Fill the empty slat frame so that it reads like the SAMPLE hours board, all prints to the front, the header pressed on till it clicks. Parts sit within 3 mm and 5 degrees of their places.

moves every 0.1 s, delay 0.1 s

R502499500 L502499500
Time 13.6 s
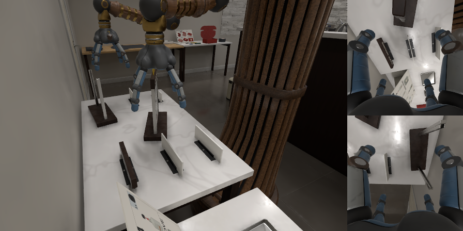C528 R410553511499600497405499531195t500390679i609500679m500609679r391500679e496500572 L484560407500600500558500581195t500610679i610500679m500390679r390500679e548478489

R506498501500499501500 L506500499500501500500
R514496502500496501500 L512502498500502501500
R524494504500492503500 L523504496500504503500
R532492505501488506500 L534507495499507506500
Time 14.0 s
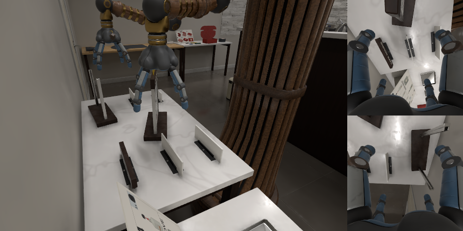C528 R415552512496600497403497524195t500390679i609500679m500609679r391500679e502503574 L489561406498600500561501579195t500610679i610500679m500390679r390500679e551480491

R535492505501486507500e532512515 L540508495498510508500
R534492505501486508500e532509516 L540508494497511510500
R530493505502485508500e531507516 L539508494496512510500
R528495504503485508500e529504516 L538509494495512509500
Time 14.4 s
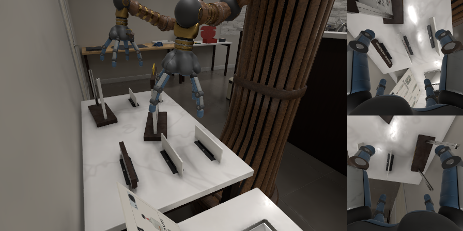C528 R427549515485599497401485506195t500390679i609500679m500609679r391500679e514507579 L503564404485599497571513570195t500610679i610500679m500390679r390500679e564487495

R527495504503485507500e523496524 L537509493495513508500e533510510
R527494504503485506500e515485535 L539509492495514506500e519498513
R527494504504484506500e507476541 L542509493494514502500e505489514
R528494505504484505500e502470543 L544509494494514499500e495484513
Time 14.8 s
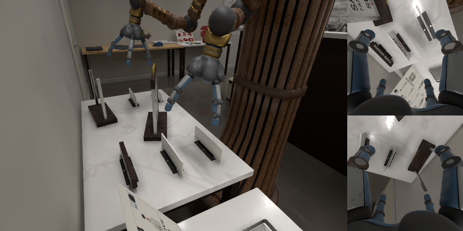C528 R438547516474597496405474482195t500390679i609500679m500609679r391500679e525506590 L519568401473596493581526552195t500610679i610500679m500390679r390500679e578492500

R530493506504484502500e494462543 L544509494495513497500e489485509
R531493505505483500500e485454542 L542509493496512497500e488487505
R532493505505483499500e479448540 L536508494497509497500e489489503
R533492505505483498500e476443536 L530507494497506497500e489490503
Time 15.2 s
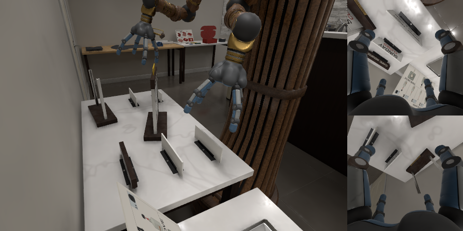C528 R451544519471596497414472457195t500390679i609500679m500609679r391500679e524490609 L537572399474596491590527533195t500610679i610500679m500390679r390500679e576486504

R533492505504485498500e474443530 L523505496498504498500e490491502
R530492505503488498500e474444523 L516503497499502499500e491493501
R524493504503491498500e478455515 L509502499e493495501
R517495503502494498500e485469508 L504501500500500499500e497497502
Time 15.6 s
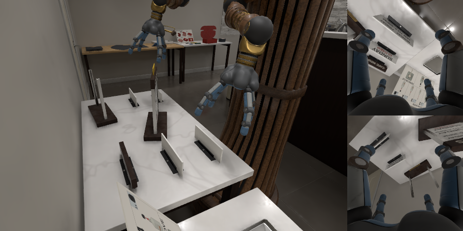C528 R464541521472596497425476439195t500390679i609500679m500609679r391500679e514466622 L546574397476596490593526527195t500610679i610500679m500390679r390500679e572483504

R510497501e492482504 Le499498501
Re497493502
R502499499
hold
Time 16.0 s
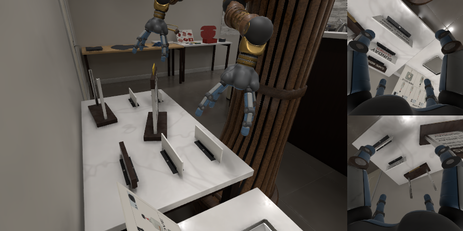C528 R468541522474597497427478436195t500390679i609500679m500609679r391500679e509458624 L546574397476597490593525527195t500610679i610500679m500390679r390500679e571483505

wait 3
R502498499 L503499499
R503498499
hold
hold
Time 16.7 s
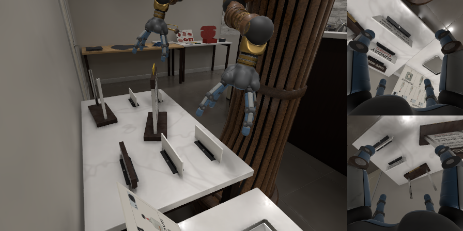C528 R468540522474597497427478436195t500390679i609500679m500609679r391500679e509458624 L546574397476597490593525527195t500610679i610500679m500390679r390500679e571483504

hold
B499502505
B497505518
B494510535
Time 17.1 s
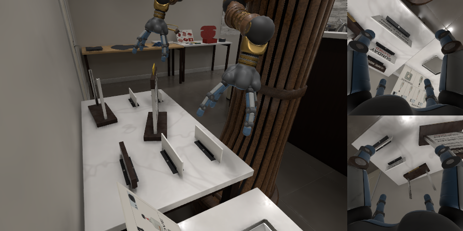C528 R468541519474597496428478434195t500390679i609500679m500609679r391500679e507458621 L549574396477597489592525530195t500610679i610500679m500390679r390500679e572483503

B492515550
B490518560
B489519565
B489519564
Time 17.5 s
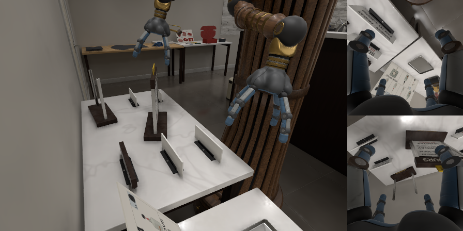C528 R473540490475597492441478422195t500390679i609500679m500609679r391500679e493459598 L574574382479597486586525545195t500610679i610500679m500390679r390500679e578483493

B490517558
B492513548
B494509534
B497504516
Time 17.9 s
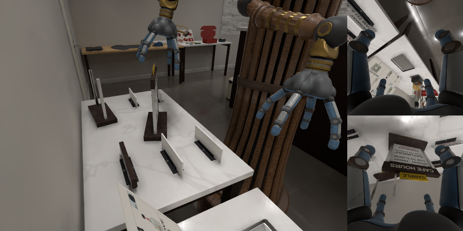C528 R481540467476597489452479415195t500390679i609500679m500609679r391500679e485458577 L596574376481597483578526557195t500610679i610500679m500390679r390500679e584483486

hold
hold
hold
hold
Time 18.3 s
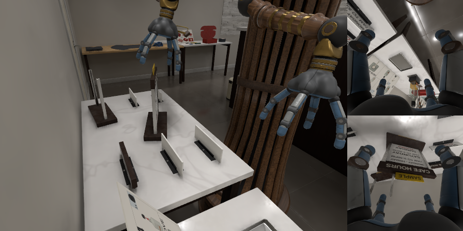C528 R480541467477597488453479414195t500390679i609500679m500609679r391500679e485458577 L596574376481597483578525557195t500610679i610500679m500390679r390500679e584483486

hold
hold
hold
hold
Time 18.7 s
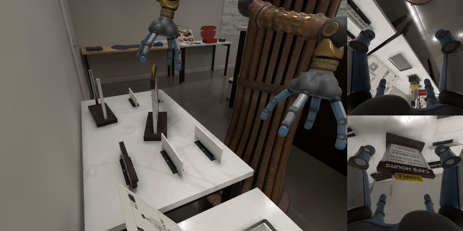C528 R481540466477597488453478414195t500390679i609500679m500609679r391500679e485458576 L597574376481597483578525557195t500610679i610500679m500390679r390500679e584483485

R503498493499500500500t500502500i499500500m500499500r501500500
R506495483499499500500t500507500i493500500m500493500r507500500
R510493470498498500500t500512500i488500500m500488500r512500500
R513492460497498499500t500511500i489500500m500489500r511500500 L502500499
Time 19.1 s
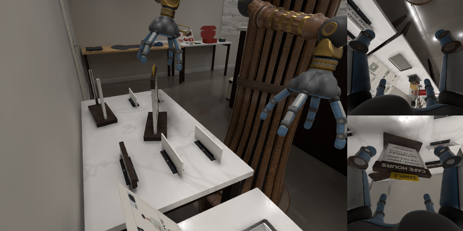C528 R482539459477596486454477414185t500398679i602500679m500602679r398500679e481462570 L597574376481597483578525557195t500610679i610500679m500390679r390500679e584483486

R515493453497498499500t500508500i489500500m500489500r511500500
R516494450497497499500t500505500i489500500m500489500r511500500
R516498449497497499500t500505500i489500500m500489500r511500500
R516502450497496499500t500506500i489500500m500489500r511500500
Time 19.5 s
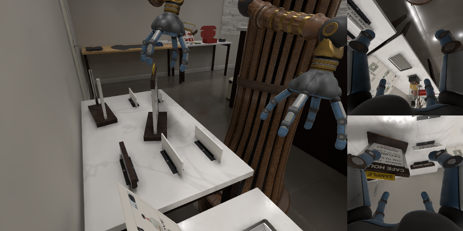C528 R489537438480596482457475413162t500407679i588500679m500588679r412500679e474471550 L597574376481597483578525557195t500610679i610500679m500390679r390500679e584483486

R516507451496496499500t500507500i489500500m500489500r511500500e492517455
R515513452496496500500t500508500i489500500m500489500r511500500e495516457
R514522455497496500500t500508500i489500500m500489500r511500500e500517461
R513530459497497500500t500509500i489500500m500489500r511500500e505518466
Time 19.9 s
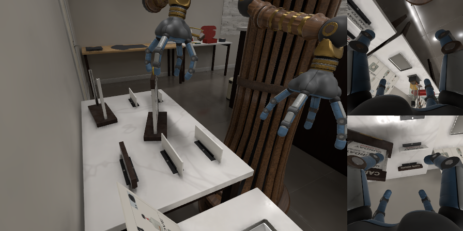C528 R495543416483596477462472412139t500417679i576500679m500576679r424500679e472479530 L597574376481597483578525557195t500610679i610500679m500390679r390500679e584483486

R510538467498497500500t500509500i489500500m500489500r511500500
R509543474498497500500t500509500i488500500m500488500r512500500
R506545483498497500500t500509500i488500500m500488500r512500500
R505544490498497501500t500510500i488500500m500488500r512500500
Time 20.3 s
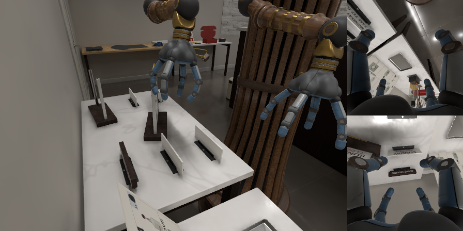C528 R498562404484596475465471411114t500428679i562500679m500562679r438500679e476487520 L597574376481597483578525557195t500610679i610500679m500390679r390500679e584482486

R502538495499498501500t500512500i487500500m500487500r513500500
R502531498500499500500t500512500i487500500m500487500r513500500e505507496
R501521499t500512500i487500500m500487500r513500500
R502513500500499499500t500513500i487500500m500487500r513500500
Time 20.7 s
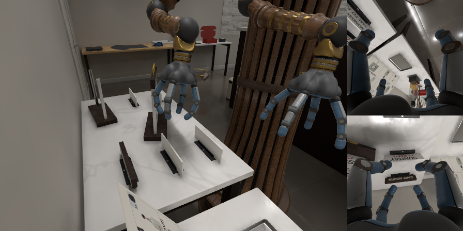C528 R499575402484596475467471410088t500441679i549500679m500549679r451500679e479490518 L597574376481597483578525557195t500610679i610500679m500390679r390500679e584483486

R501506501t500513499i487500499m500487499r513500499
Rt500513499i486500499m500486499r513500499
Rt500513500i487500500m500487500r513500500
Rt500512500i495500500m500495500r505500500
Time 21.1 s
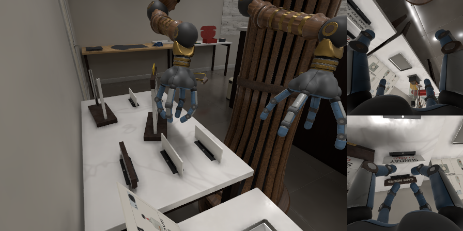C528 R499577402486596475467471410053t500459679i531500679m500531679r468500679e480491518 L597574376481597483578525557195t500610679i610500679m500390679r390500679e584483486

Rt500511500i495500500m500495500r505500500
Rt500502499i495500498m500495498r505500498
Rt500509495i482500492m500482492r518500492
Rt500504500i499500500m500499500r501500500
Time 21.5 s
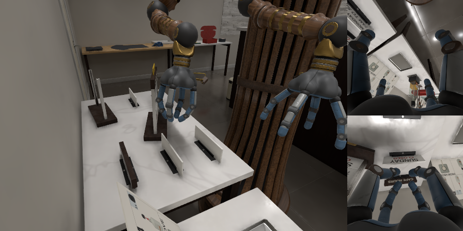C528 R499577402486596475467471410035t500468677i523500677m500523677r477500677e480491518 L597574376481597483578525557195t500610679i610500679m500390679r390500679e584483486

R501504498501500500500t500502502i504500502m500504502
R500512495502500499500t500499503
R497522490506500497500t500502499i498500499m500498499r502500499
R494531486511500494500t500511494i483500491m500483491r516500491
